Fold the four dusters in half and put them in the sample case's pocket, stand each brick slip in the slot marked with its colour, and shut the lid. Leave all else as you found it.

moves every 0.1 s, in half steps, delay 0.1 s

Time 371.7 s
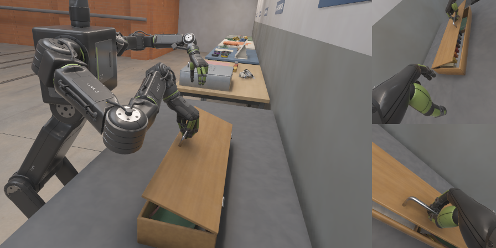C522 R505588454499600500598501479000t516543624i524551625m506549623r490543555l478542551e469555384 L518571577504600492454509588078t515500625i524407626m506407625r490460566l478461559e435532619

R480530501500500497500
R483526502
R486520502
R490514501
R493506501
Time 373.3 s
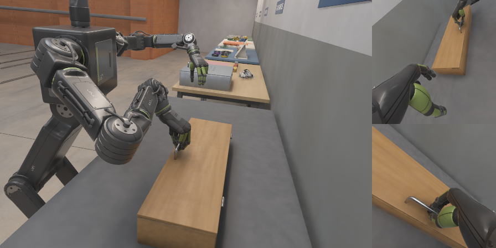C522 R500600455501600500598499479000t516543624i524552625m506550623r490543555l478542551e465562384 L518571577504600492454509588078t515500625i524407626m506407625r490460566l478461559e434532619

R494500500
R494502500
R493504498
R497494497t501515494i498491496
hold
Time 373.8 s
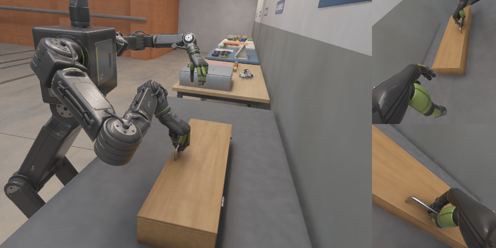C522 R500601455501600500598499479000t516544624i523552625m506550623r490543555l478542551e465562384 L518571577504600492454509588078t515500625i524407626m506407625r490460566l478461559e434532619

hold
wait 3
R496498498t501509497i499494498m499497499
Rt500502500i500499500m500499500
Rt500498500i500502500m500502500
Rt500496500i500503500m501504500
